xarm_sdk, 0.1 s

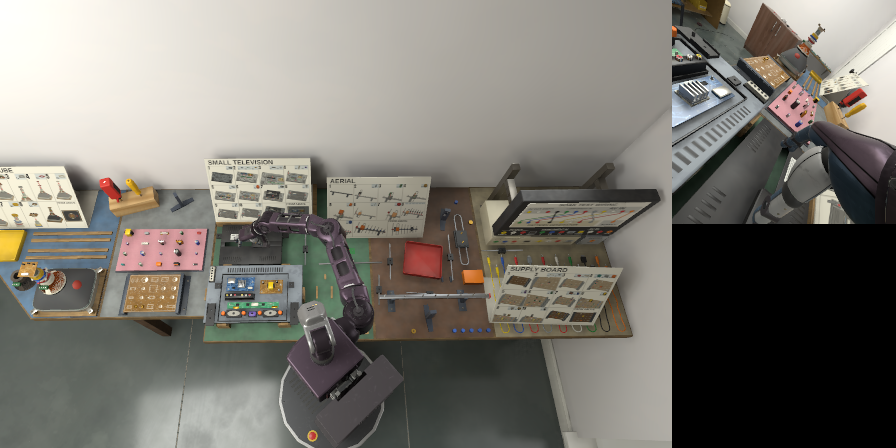R 621 -90 881, 0 0 -100, 65 76 0, 77, tips 13 -6 105, 20 82 107, 5 85 105, -8 34 55, -18 33 50. Base. Camera -108 103 2472, 32 -29 -90, -66 -76 1
arm.set_servo_cartesian([620.5, -90.3, 880.6, 180.0, -0.2, 139.6])
arm.set_gripper_position(808)
arm.move_thumb(12.6, -5.8, 104.6)
arm.move_index(19.9, 81.9, 106.5)
arm.move_middle(5.2, 85.0, 105.3)
arm.move_ring(-8.1, 33.6, 55.2)
arm.move_little(-18.0, 32.9, 50.4)
base.move(0.0, 0.0, 0.0)

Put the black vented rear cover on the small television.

arm.set_servo_cartesian([621.4, -89.5, 880.2, 180.0, -0.2, 139.6])
arm.move_thumb(12.7, -5.8, 104.6)
arm.move_index(20.2, 84.5, 105.0)
arm.move_middle(5.2, 84.7, 104.5)
arm.move_ring(-8.1, 33.7, 55.0)
arm.move_little(-17.9, 32.9, 50.5)
base.move(4.3, -37.1, -0.1)
